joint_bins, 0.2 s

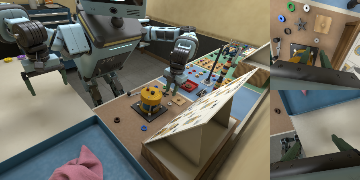R joints 68 128 -22 131 124 -82 20, 295 -439 211, 0 0 -100, 0 -100 0, 110. L joints 135 20 -96 89 -80 88 -24, 544 65 104, 0 0 -100, 100 -3 0, 34. Torso joints 290. Base. Camera 862 -513 577, -57 55 -61, 66 75 6

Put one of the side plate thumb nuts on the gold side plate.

128 128 127 128 127 129 128 255 120 132 120 129 121 117 166 79 129 128 128 128
